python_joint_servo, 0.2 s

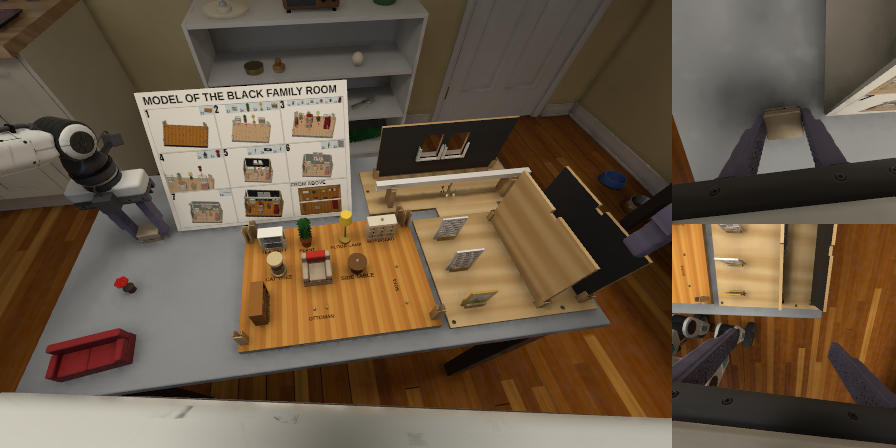R joints -6 98 25 118 -74 103 -151, 330 -410 288, 0 0 -100, 5 -100 0, 128. L joints 82 57 -107 71 93 -66 27, 503 447 18, 0 0 -100, 23 -97 0, 47. Torso joints 383. Base. Head 2 54. Camera 143 2 562, 59 2 -81, 3 -100 0
right.servo_j([-0.107, 1.702, 0.438, 2.059, -1.292, 1.798, -2.637])
right.gripper.move(0.128)
left.servo_j([1.430, 1.000, -1.864, 1.239, 1.631, -1.159, 0.470])
left.gripper.move(0.047)
torso.move(0.383)
base.move(0.000, 0.000, 0.000)
head.move(0.033, 0.944)

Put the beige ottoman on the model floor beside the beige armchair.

right.servo_j([-0.106, 1.699, 0.437, 2.060, -1.294, 1.799, -2.637])
left.servo_j([1.508, 1.029, -1.891, 1.290, 1.642, -1.204, 0.486])
left.gripper.move(0.043)
